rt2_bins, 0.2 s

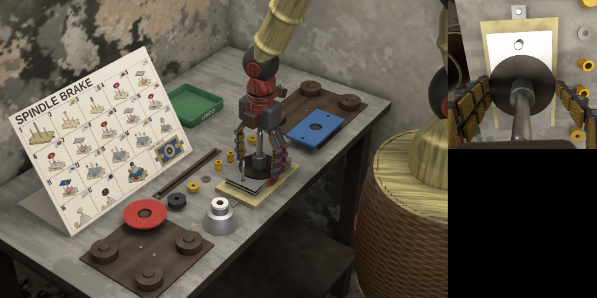R 449 -112 57, -1 0 -100, 91 -42 0, 97. Base. Camera 223 1225 1072, 19 -79 -58, -97 -22 -1

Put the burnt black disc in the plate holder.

0 128 128 135 128 128 128 98 128 128 128
